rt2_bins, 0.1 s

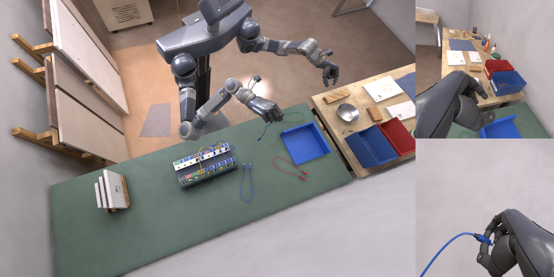R 578 -56 1425, 81 16 -56, 56 4 83, 0, tips 17 36 105, 19 56 107, 7 45 62, -10 43 56, -22 42 51. L 556 429 1281, 73 -23 -64, -30 -95 0, 14, tips 15 -26 124, 15 -67 126, 6 -43 74, -10 -40 66, -21 -39 59. Base. Camera 680 -493 2131, -28 21 -94, 58 81 1

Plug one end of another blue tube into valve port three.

0 128 128 128 128 128 128 254 128 128 128 128 128 128 128 128 128 128 128 128 128 128 128 128 128 128 128 128 128 217 128 128 128 128 128 128 128 128 128 128 128 128 128 128 128 123 115 121
